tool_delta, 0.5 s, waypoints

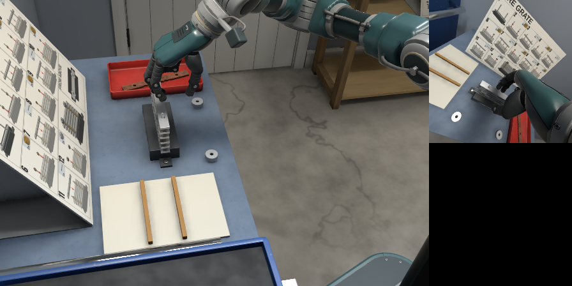R -44 642 761, 0 100 -2, -98 0 -18, 37, tips 15 21 125, 24 73 125, 7 73 126, -10 41 66, -21 39 60. Camera 782, 3 72 70, 100 -5 0

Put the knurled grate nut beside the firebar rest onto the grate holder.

R551436564501498497501t500500500i500500500m500500500l500500500
